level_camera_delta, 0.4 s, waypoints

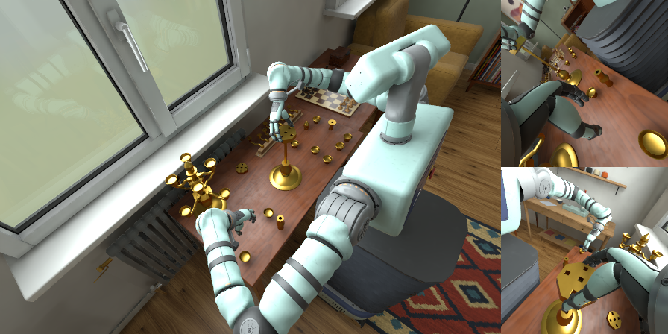R 57 625 633, 36 88 -30, -64 0 -77, 70, tips 12 -3 105, 20 79 106, 5 79 105. L -104 787 350, 1 100 0, -65 0 -76, 48, tips 12 -9 104, 20 -70 105, 6 -69 105. Base. Camera 909, -9 79 61, 99 11 0

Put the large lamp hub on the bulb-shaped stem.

R500606500500499500485t502517502i499490501m500490500 L500500500500500500499i500500499m500500500 B500500500
